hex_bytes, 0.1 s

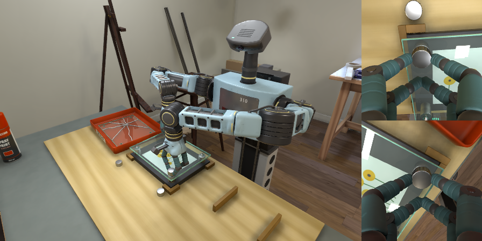R -64 532 901, 0 100 1, 33 -1 95, 20, tips 19 -18 130, 19 18 131, -19 4 126, -19 -5 126. L -31 531 634, 0 100 0, -62 0 78, 21, tips 19 18 130, 19 -19 131, -19 -4 126, -19 5 126. Base. Camera 613, -1 47 88, 100 2 0

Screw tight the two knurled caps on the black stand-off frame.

8067E77F5804803957F418008008008008008008008008008008008008057E280080F813955F2E800800800800800800800800800800800800800800800
